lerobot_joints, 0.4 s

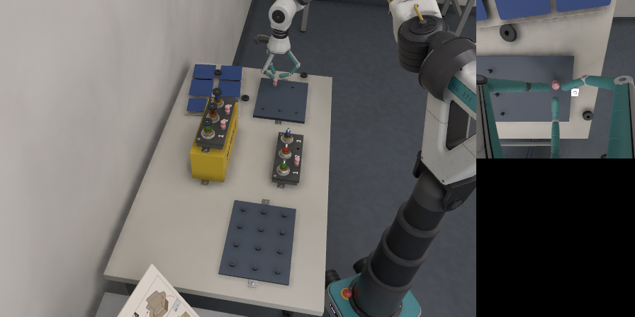R joints 71 114 -114 77 -70 52 -76, 118 -753 35, 0 0 -100, -87 -50 0, 24, tips 0 -19 167, 16 9 168, -16 9 167. Torso joints 480. Base. Camera 743 461 1063, -25 -63 -74, -94 35 2
{"j1.pos": 70.8, "j2.pos": 114.3, "j3.pos": -114.0, "j4.pos": 77.3, "j5.pos": -69.7, "j6.pos": 51.8, "j7.pos": -75.6, "grip.pos": 14, "thumb_x.pos": 0.0, "thumb_y.pos": -18.8, "thumb_z.pos": 167.1, "index_x.pos": 16.2, "index_y.pos": 9.2, "index_z.pos": 167.7, "middle_x.pos": -16.1, "middle_y.pos": 9.1, "middle_z.pos": 167.1, "t1.pos": 479.9, "forward.pos": 0.0, "left.pos": 0.0, "turn_left.pos": 0.0}

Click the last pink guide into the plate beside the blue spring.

{"j1.pos": 72.2, "j2.pos": 112.3, "j3.pos": -118.3, "j4.pos": 75.6, "j5.pos": -68.1, "j6.pos": 49.2, "j7.pos": -76.5, "grip.pos": 14, "thumb_x.pos": 0.0, "thumb_y.pos": -18.4, "thumb_z.pos": 166.7, "index_x.pos": 16.0, "index_y.pos": 9.2, "index_z.pos": 167.8, "middle_x.pos": -16.3, "middle_y.pos": 9.1, "middle_z.pos": 167.2, "t1.pos": 476.7, "forward.pos": 0.0, "left.pos": 0.0, "turn_left.pos": 0.0}
